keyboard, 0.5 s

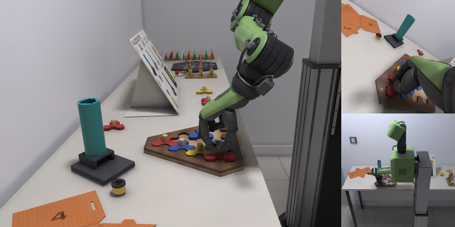R 94 304 592, 7 100 0, -94 6 35, 5, tips 15 36 124, 24 56 125, 6 57 125, -10 43 56. Base. Camera 344, -1 35 94, 100 4 0

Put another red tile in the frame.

> f4 l1 x5
